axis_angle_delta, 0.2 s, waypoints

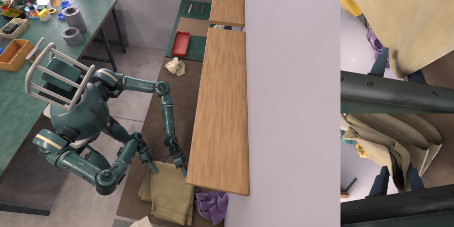R 475 -48 849, 75 -36 -56, -20 68 -71, 34. L 650 2 846, 68 -43 -60, -20 68 -71, 34. Base. Camera 681 -281 1929, -23 48 -85, 90 43 0

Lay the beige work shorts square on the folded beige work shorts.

right position: -0.3 0.9 0.1
left position: -0.3 0.9 0.1; rotation: 0.33 -0.10 0.94 0.1; gripper: 3.4
base: 0.0 0.0 0.0
